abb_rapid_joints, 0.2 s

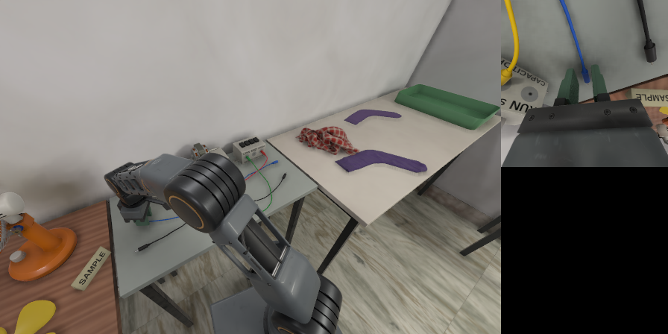R joints -38 36 84 4 55 -40, 476 343 28, 3 11 -99, -97 24 -1, 24. Torso joints 336. Base. Camera 18 137 589, 68 -26 -68, -36 -93 0
MoveAbsJ [-38.2,35.7,84.4,4.3,54.6,-40.1], vmax, fine, tool0;
g_MoveTo 24.0;
Set_torso [335.7];
Set_base [0.0,0.0,0.0];

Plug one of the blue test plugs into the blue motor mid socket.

MoveAbsJ [-38.2,36.8,84.7,4.5,53.6,-40.3], vmax, fine, tool0;
Set_base [-0.1,0.0,0.0];
